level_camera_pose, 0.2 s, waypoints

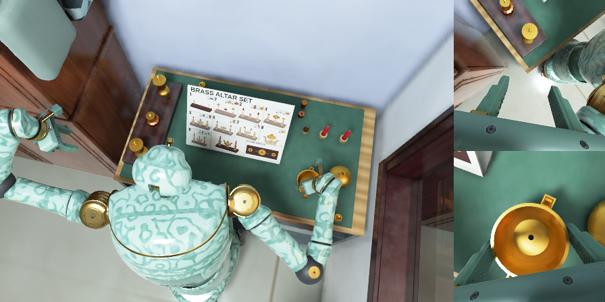R 302 1368 369, -12 94 32, 94 0 35, 100. L -534 1034 425, 28 95 15, 45 1 -89, 58. Base. Camera 1444, -2 94 35, 100 2 0
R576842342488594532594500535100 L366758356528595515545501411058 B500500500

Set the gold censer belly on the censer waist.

R574831345488594532593499536090
